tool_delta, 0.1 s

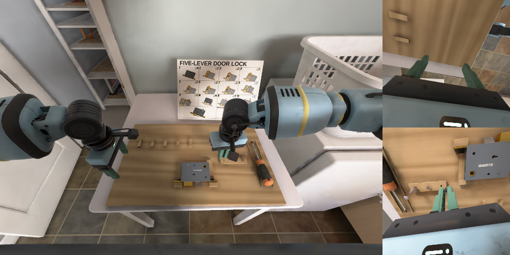R 120 462 273, 0 100 -1, -99 -1 -15, 8. L -245 427 222, 0 100 0, 0 0 -100, 83. Base. Head 0 48. Camera 1277, 0 74 67, 100 0 0

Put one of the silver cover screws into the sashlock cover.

R503541499500500460492 L500500500 B500500500 E500500
